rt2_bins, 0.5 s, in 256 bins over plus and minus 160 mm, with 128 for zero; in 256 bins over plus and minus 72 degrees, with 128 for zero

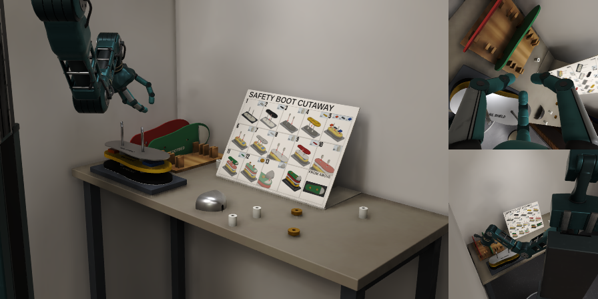R 226 529 274, 61 14 -78, 65 -65 40, 33, tips 0 -25 153, 21 12 153, -21 12 152. Base. Camera 358 -1400 662, 6 96 -27, 100 -7 0

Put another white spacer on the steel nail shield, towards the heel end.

0 129 135 125 129 131 127 198 128 128 128 128 128 128 128 128 128 128 128 128
